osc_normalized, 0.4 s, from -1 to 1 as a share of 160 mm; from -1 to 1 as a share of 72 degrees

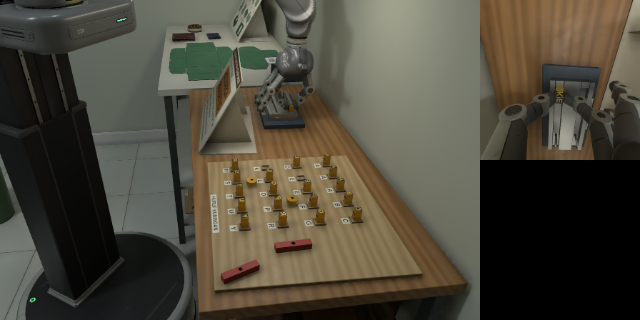R 472 460 886, -2 -2 -100, -84 -54 3, 9, tips 0 -19 175, 30 98 175, 0 14 178, -30 98 175. Base. Camera 842 -622 1372, -38 76 -53, 89 45 0

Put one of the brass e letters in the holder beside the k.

[0.008, -0.009, 0.091, 0.000, 0.000, 0.000, 0.79, 0.000, -0.083, 0.023, 0.000, 0.000, 0.000, 0.000, 0.127, 0.046, 0.000, 0.000, 0.000, 0.000, 0.000, 0.000]
